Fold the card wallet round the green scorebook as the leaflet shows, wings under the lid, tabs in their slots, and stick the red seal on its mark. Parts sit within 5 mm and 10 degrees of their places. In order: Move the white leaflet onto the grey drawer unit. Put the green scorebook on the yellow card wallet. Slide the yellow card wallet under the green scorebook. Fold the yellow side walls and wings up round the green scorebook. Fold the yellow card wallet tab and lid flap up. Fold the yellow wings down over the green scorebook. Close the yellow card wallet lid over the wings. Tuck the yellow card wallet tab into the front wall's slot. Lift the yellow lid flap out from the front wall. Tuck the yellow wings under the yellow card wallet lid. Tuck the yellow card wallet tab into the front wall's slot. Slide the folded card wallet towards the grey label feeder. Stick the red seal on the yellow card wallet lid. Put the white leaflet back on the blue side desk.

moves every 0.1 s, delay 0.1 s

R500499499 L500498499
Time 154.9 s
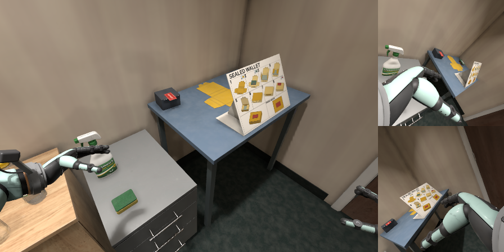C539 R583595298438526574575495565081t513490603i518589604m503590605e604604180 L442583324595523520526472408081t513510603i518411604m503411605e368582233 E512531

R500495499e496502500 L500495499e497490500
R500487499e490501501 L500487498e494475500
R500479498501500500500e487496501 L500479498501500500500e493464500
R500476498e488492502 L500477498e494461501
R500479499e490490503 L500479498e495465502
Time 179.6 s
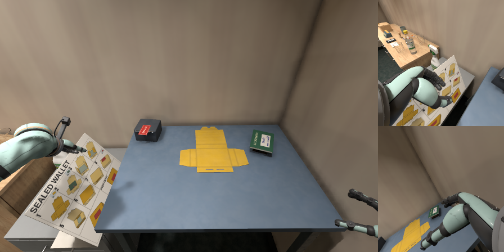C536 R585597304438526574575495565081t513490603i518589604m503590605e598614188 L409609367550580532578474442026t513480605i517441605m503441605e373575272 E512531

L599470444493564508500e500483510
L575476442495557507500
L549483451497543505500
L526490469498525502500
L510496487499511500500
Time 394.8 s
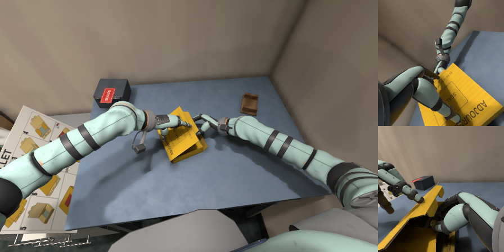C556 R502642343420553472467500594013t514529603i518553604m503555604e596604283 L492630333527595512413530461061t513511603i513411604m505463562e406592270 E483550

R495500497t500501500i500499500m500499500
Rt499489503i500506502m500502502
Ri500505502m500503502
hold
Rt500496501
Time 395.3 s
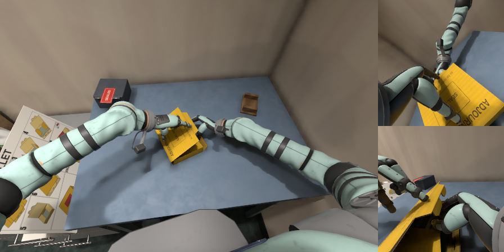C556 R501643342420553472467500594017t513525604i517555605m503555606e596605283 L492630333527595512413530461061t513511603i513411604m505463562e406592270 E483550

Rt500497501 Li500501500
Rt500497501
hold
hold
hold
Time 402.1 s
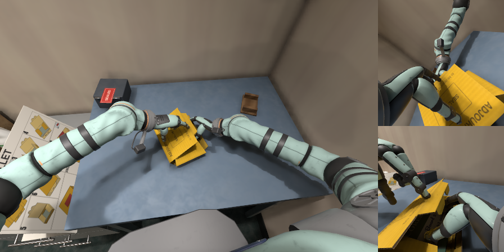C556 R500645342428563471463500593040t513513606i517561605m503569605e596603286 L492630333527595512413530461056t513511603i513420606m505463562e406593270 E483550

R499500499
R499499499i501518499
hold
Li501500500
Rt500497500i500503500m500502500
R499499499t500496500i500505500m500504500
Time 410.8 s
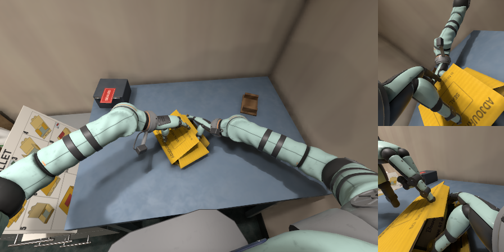C556 R499645341428563472463499593081t510469588i518600598m504600599e595604286 L492631333528595512413530461056t513511603i513420606m505463562e407593270 E483550

R497500496t503489489i500510493 Li500503500
R497500496t502488488i501512491m500507494
R497500497t503486486i501513490m500506496
R497500497t504486486i501511490 Li501501500
Ri502509491
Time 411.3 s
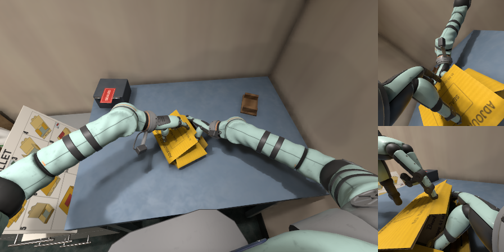C556 R497646340428563472463499593081t512469588i517609590m504610592e594605285 L492631333527595512413530461055t513511603i513422606m505463562e407593270 E483550

R499498499t504487486
Ri502505495
Ri502504497
Rt503487487i502503499 Li502502501
hold
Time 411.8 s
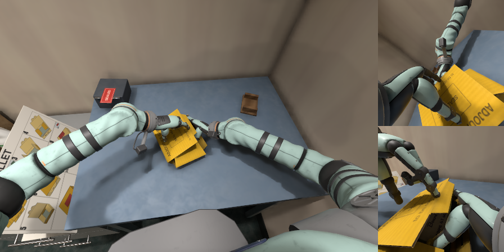C556 R497647340428563472463499593081t513468588i517613586m504611591e593605285 L492631333527595512413530461056t513511603i513421606m505463562e407593270 E483550

Rt503487487i502502500 Li502503501
Ri501501500
Ri501500500
Ri501500500 Li501502500
Ri501500500
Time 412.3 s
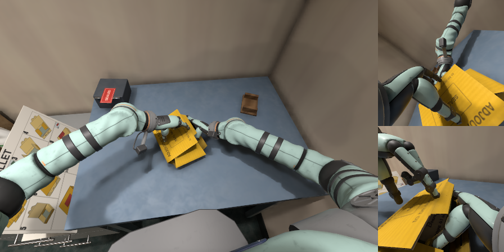C556 R497647340428563472463499593081t515468588i518612588m504611591e593605285 L492631333527595512413530461055t513511603i514422606m505463562e407593270 E483550

R500498499t501487488 Li500501500
Rt499494496i501497502m500497502 L499500498
R501497500499501500500t498501501i500497502m500498501 L494503494502500497500
R502496502499502500500t499510507i500491505m500494502 L487507489504500492500
R503495501500503501500t500520512i499486507m500491503 L482511485504501489500
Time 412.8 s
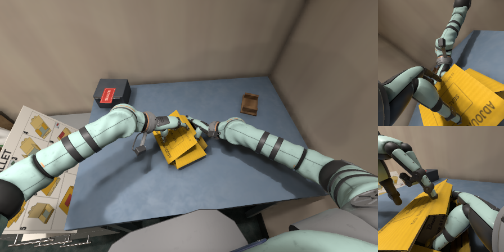C556 R497646340427562472464500593081t512470590i518608591m504609592e593605285 L490632332531594514414534462057t513511603i514420606m505463562e404596265 E483550

R504495500500504501500t501525513i499483508m500490504 L481512485505501488500i500504501
R505497499499505501500t501523509i500487505m500492503 L484513488505501489500
R505497500499505501500t501516505i500491503m500495502 L488512492504501491500
R504498499500506502500t501510502i500495502m500496502 L495510497503501493500i499494499
R504498499500506502500t500511502i500494503m500495503 L503507501502501494500t501500500i499489498
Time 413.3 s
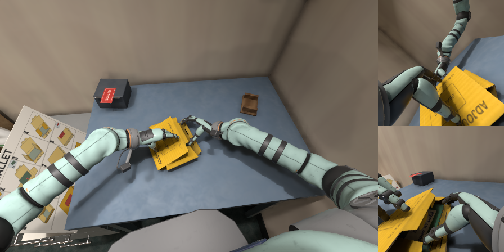C556 R500645341424561478472500596080t513500605i517588600m504597597e595608280 L483638327548585521422552467056t512511603i514423606m505463562e403606253 E483550

R504499499499506502500t500512501i500493503m500494503 L508504503502500495500
R503499499499506502500t499476493i501512498m500504502 L511500505502500495500i500494498
R502498499500505501500 L510499505502501496500t501499501
R502498499500504501500i501513496 L509499504502501496500
R501499499500503501500t499485493i501506497 L508498503t500497501
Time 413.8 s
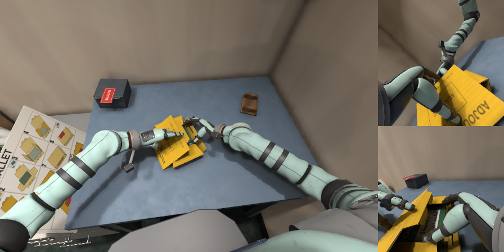C556 R501644341420558486483500598081t513489602i518596600m504598600e593612273 L487639329554581522425559469063t514513602i513411604m505463562e409609253 E483550

Rt499490495 L506498501501500497500t500496501
Rt500492495i500500499
Rt500495497i500499500
Rt500501500i499497501m501499500 Lt499494502
Rt501508503i499493503m501496501 L502499500501500499500
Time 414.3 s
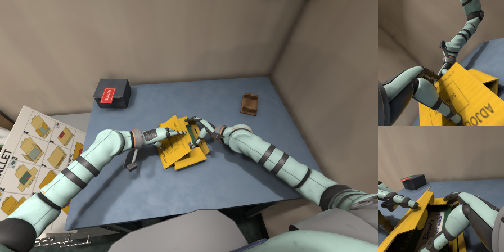C556 R502645341419557487485500599081t512479597i518599598m503598600e593612272 L489638330556579522427561470063t514513602i513411604m505463562e410609253 E483550

Rt501516506i499488505m501493502 Lt499494502
Rt501520506i499485505m501492502 L501499499t498495502
Rt501517504 Lt499496501
Rt500487496i499508497m501506499 Lt498496501
Ri499512495m502508498
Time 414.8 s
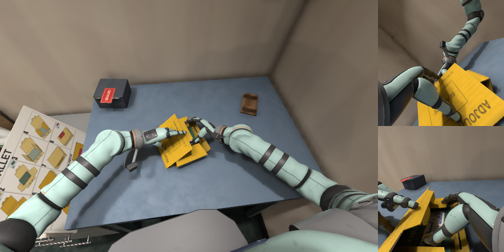C556 R502645342419557488485500599078t513500604i519588602m502592602e593612272 L489638330557579523427561470060t514510603i513411603m505463562e410610253 E483550

Rt499483494i498512495m503507498 Lt497497500
Rt497490495i498507497m503504499 Lt497498500
Rt499492496i498504498m502501500 Lt497499500
Rt499492496 L501499500
Ri498500500m502498501 Lt498500500
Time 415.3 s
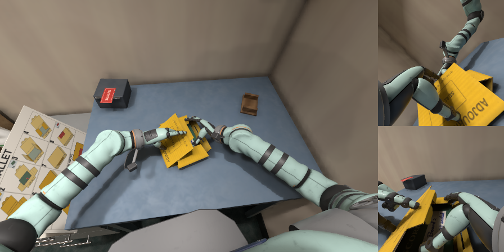C556 R502645341419557488485500599081t513482599i519602597m503602599e593612272 L489638330557579523427561470059t513508603i513410603m505463562e410610253 E483550

Ri497499501m502497501
Rt500495497i497498501 Lt497501500i500501501
Ri497497501m502496501 Lt497501499
R500498498500499500500t500495496i498496501 Lt497502499
Rt499495496m502496501 Li500501500
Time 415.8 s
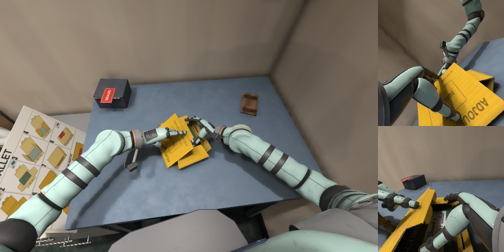C556 R502645342419557488485500599081t514480598i518601598m503600600e593612272 L489638330557579523427561470059t513509604i513411604m505463562e410610253 E483550

Rt497494496i498497501 Lt497502499
Rt496494496i498497501
Rt501493496
Rt498495496i498497501 Lt498499499i499498499
Rt502494496 Lt499499500
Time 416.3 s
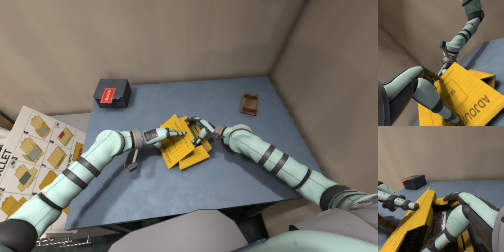C556 R502645341419557488485500599081t512478596i518598598m503597600e593612272 L489638330557579523427562470060t511511603i513413605m505463562e410610253 E483550

Rt500494496 Lt499498500i499497499
Rt503493496i497498502 Lt502498501
Rt500493495m503501500 Li499497499
Rt502492495 Lt499498500
Rt502493495 Lt502498500
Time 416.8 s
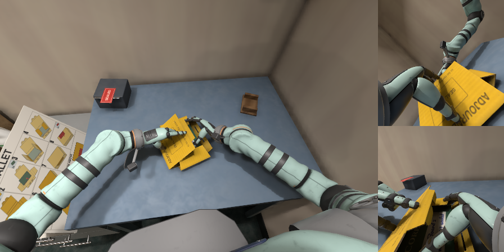C556 R502645341419557488485500599081t512475594i518598600m503597601e593612272 L489638330557579523427561470059t513509603i513410603m505463562e410610253 E483550

Rt504493495 Lt498497500
Rt502493494 Lt501497500
Rt501493494i497498500m503501500 Lt497497500i500501500
R502498501t502491493 Lt500498500
R505496503t500503503i498493503m502498501 Lt496498500i500502501
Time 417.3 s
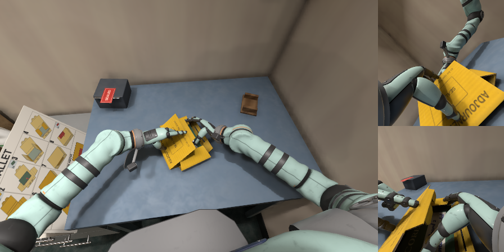C556 R502645341419557488485500599081t513472593i518598599m503598601e593612272 L489638330557579523427561470058t514507602i513409603m505463562e410610253 E483550

R506495505t500507505i499494503m500495503 Lt498499500
R507496506t500510506i500493504m500493504 Lt497500500i500504502
R511494508t500512507m500496503
R517491510t500513507i499494503m501496502 L500498499t501504501i500504501
R524489511m501495500 L499489498t504505501i500503501
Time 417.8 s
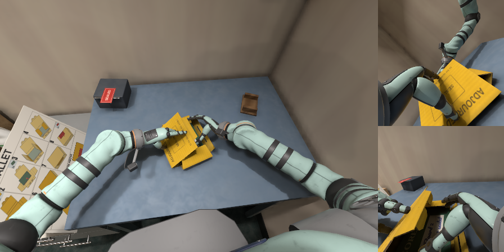C556 R507642345419557487484500599081t513482600i519591603m503590605e598606277 L489638330557579523427562470056t510506603i513410604m505463562e411610253 E483550

R530490510500500499500t500509503i499493502m501495500 L497479496t502504500
R530496503502501494500t500506502i499500500m501496500 L490481488501500498500i500499500
R526503494504502489500m501497500 L483489479502500495500
R521504491504502486500 L484499478503500494500i500499500
R517504492504502485500t500504500 L489509483502500495500
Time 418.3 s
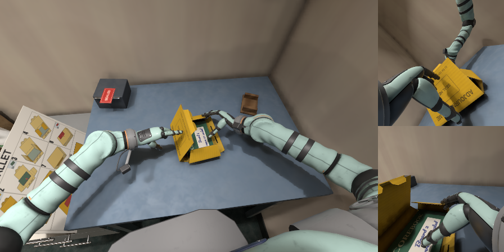C556 R522642347426567491486498599081t513493604i519590604m503582605e607600274 L484632324560576525430565471060t513511603i513411604m505463562e404611245 E483550

R513503495504502485500t500508502i499495502m500498500 L496515489501500497500
R509501498504502486500t500509502i499493502m500498500 L502516495
R504500499503502491500t500508501i499493502m500497500 L502510498
Rt500507501i499494502m500497500
Rt500506500i499495501m500497500
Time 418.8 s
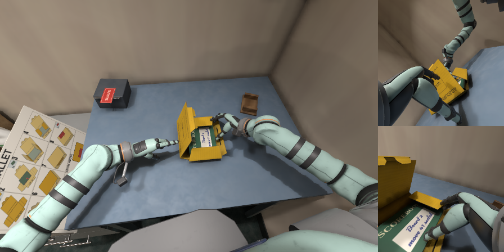C556 R528643346442582498489495599065t513504606i518584606m504579605e606602270 L483638320563573526432568472060t513511603i513412604m505463562e407614240 E483550

Rt500506500i499495501
Rt500506500i500496501m500498500
Rt500506499i500498500m500498500
Rt500506499i500498500
R500493501t500506499i500496500m500498500 L501499493498499503500
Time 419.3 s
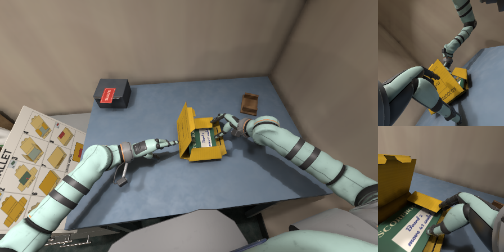C556 R528643346442582498489495599051t513513606i518576608m504576605e606603270 L483638321563573526432568472060t513511603i513412604m505463562e407614240 E483550

R501483504t500484499i500505497m500505500 L502500484495498509500
R502476508m500506500 L506502475494497513500
R503474512i500506498 L512505469493497513500
R496481517498497498500t500494499 L519508470493498513500
R486492523496492495500 L525510476493497513500
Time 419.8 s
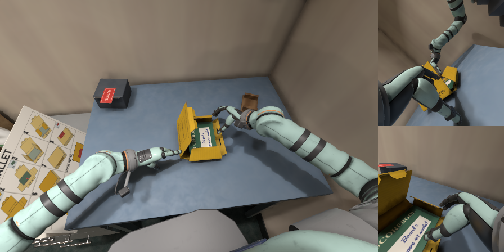C556 R529634351443582497488495599069t513499605i518581605m504580605e608597278 L487641309546586520422551463060t513511603i513412604m505463562e398608241 E483550

R482503523495489493500 L529510485493496514500
R483513519494489492500 L532511492493497514500i500499500
R487519513494489492500 L531509496493497514500
R492519507495488492500 L528505499494496514500
R496514503495488493500 L522501500494496514500
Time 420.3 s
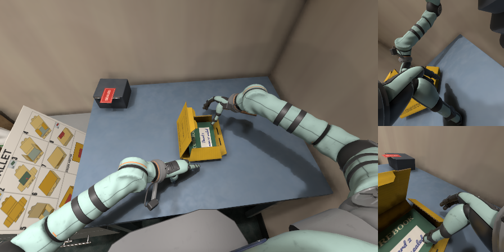C556 R521641360457587477468509594071t513498605i518581605m504581605e598593296 L502648303521597510415524453061t513511603i513411604m505463562e416616246 E483550

R498509501494489493500 L516498501493497513500
R498504501496492494500 L509497501495498510500
hold
hold
hold
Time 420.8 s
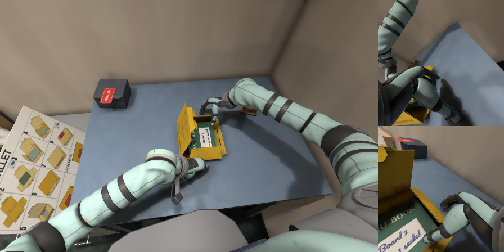C556 R520645361469589466456519588071t513498605i518581605m504581605e593591301 L508648303504600502415505448061t513511603i513411604m505463562e424615252 E483550

R500498498500500500500
hold
hold
hold
hold
hold
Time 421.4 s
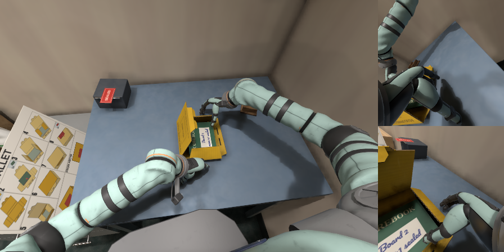C556 R520645361469589466456519588071t513498605i518581605m504581605e593591301 L508648303505600503414505448061t513511603i513411604m505463562e424615252 E483550

hold
R499502492 L500500507
R498504485 L501501515
R499501485 L500499515
R500497488 L499496511
R501495490 L498495508
